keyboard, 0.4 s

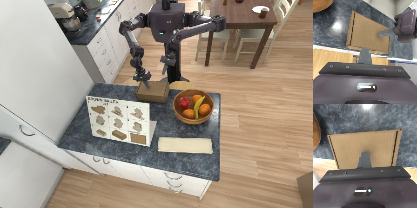R -178 889 865, 24 95 -19, -94 28 19, 0. L -54 843 948, -43 74 -52, -90 -39 19, 0. Base. Camera 1885, -10 79 61, 99 13 0

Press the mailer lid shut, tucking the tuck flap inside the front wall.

R> a51 r46 w27 k5 e2 l1 z38 L> d62 r22 s36 i5 e3 l1 z38
